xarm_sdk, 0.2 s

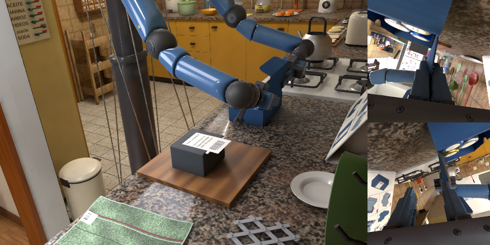R 578 -119 131, 3 92 -39, -98 11 17, 43. L 548 91 112, -11 -93 -36, 98 -6 -17, 8. Base. Camera 921 -1085 542, -52 74 -43, 83 55 -8
right.set_servo_cartesian([577.7, -119.3, 131.0, 155.8, 65.0, -118.4])
right.set_gripper_position(391)
left.set_servo_cartesian([547.7, 91.5, 112.4, -155.4, 66.6, 109.5])
left.set_gripper_position(73)
base.move(0.0, 0.0, 0.0)

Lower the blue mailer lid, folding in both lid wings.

right.set_servo_cartesian([566.9, -112.9, 132.6, 155.7, 65.0, -116.9])
right.set_gripper_position(394)
left.set_servo_cartesian([548.6, 91.7, 112.2, -155.3, 66.2, 110.2])
left.set_gripper_position(0)
base.move(-0.1, -0.1, 0.0)
